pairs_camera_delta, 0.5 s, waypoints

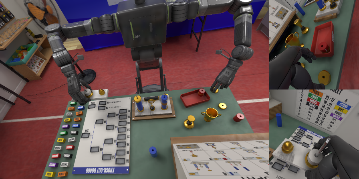R -249 29 694, 46 52 72, 0 81 -58, 50, tips 14 14 124, 21 78 125, 4 79 126, -13 79 122, -28 78 109. L 516 -22 800, 16 57 80, 70 -65 32, 67, tips 15 -6 124, 23 -88 125, 6 -88 125, -10 -40 66, -21 -39 59. Base. Camera 1641, -18 -58 -80

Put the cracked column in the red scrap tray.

R: position x=-1 y=+0 z=-1 rotation rx=-0.1 ry=-0.3 rz=-0.5 grip=-15 thumb thumb_x=+2 thumb_y=+43 thumb_z=-14 index index_x=-1 index_y=-23 index_z=-5 middle middle_x=+0 middle_y=-13 middle_z=-3 ring ring_x=+0 ring_y=-5 ring_z=-1 little little_x=+0 little_y=-4 little_z=+0 | L: position x=-74 y=+13 z=-38 rotation rx=+10.4 ry=-9.6 rz=+4.6 grip=+1 thumb thumb_x=+0 thumb_y=+0 thumb_z=+0 index index_x=+0 index_y=+0 index_z=+0 middle middle_x=+0 middle_y=+0 middle_z=+0 ring ring_x=+0 ring_y=+1 ring_z=+0 little little_x=+0 little_y=+0 little_z=+0 | base forward=+0 left=-1 turn_left=+0.0
